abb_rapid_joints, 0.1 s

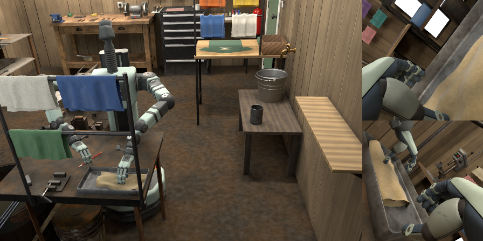R joints 123 23 11 110 -33 26 -62, 564 -109 799, 38 27 -89, 72 51 47, 39, tips 12 13 105, 18 65 105, 3 65 105, -10 66 102. L joints 87 26 77 74 26 23 -70, 687 76 765, 28 -10 -95, -90 30 -30, 68, tips 13 1 104, 18 -80 105, 3 -80 105, -11 -80 102. Torso joints 591. Base. Camera 1912 309 1724, -88 4 -47, 7 100 -4
T_ROB_R: MoveAbsJ [123.1,23.5,10.5,110.4,-32.6,25.8,-62.0], vmax, fine, tool0;
T_ROB_R: g_MoveTo 39.5;
T_ROB_R: Set_thumb [12.1,13.2,104.8];
T_ROB_R: Set_index [17.8,65.3,105.3];
T_ROB_R: Set_middle [3.4,65.4,105.3];
T_ROB_R: Set_ring [-10.4,65.9,102.0];
T_ROB_L: MoveAbsJ [87.4,25.8,77.3,73.7,25.9,22.9,-70.4], vmax, fine, tool0;
T_ROB_L: g_MoveTo 68.5;
T_ROB_L: Set_thumb [12.5,1.3,104.4];
T_ROB_L: Set_index [17.6,-79.7,105.2];
T_ROB_L: Set_middle [3.3,-79.8,105.4];
T_ROB_L: Set_ring [-10.6,-80.1,102.3];
Set_torso [590.9];
Set_base [0.0,0.0,0.0];

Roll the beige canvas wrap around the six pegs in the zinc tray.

T_ROB_R: MoveAbsJ [123.1,23.4,10.5,110.3,-32.5,25.7,-61.9], vmax, fine, tool0;
T_ROB_R: g_MoveTo 39.8;
T_ROB_R: Set_thumb [12.2,13.0,104.8];
T_ROB_R: Set_index [17.8,65.5,105.4];
T_ROB_R: Set_middle [3.4,65.5,105.3];
T_ROB_R: Set_ring [-10.4,66.1,102.0];
T_ROB_L: MoveAbsJ [87.0,25.9,77.0,73.8,25.2,23.0,-70.7], vmax, fine, tool0;
T_ROB_L: g_MoveTo 68.2;
T_ROB_L: Set_thumb [12.4,0.9,104.5];
T_ROB_L: Set_index [17.6,-79.9,105.2];
T_ROB_L: Set_middle [3.4,-80.1,105.4];
T_ROB_L: Set_ring [-10.6,-80.3,102.3];
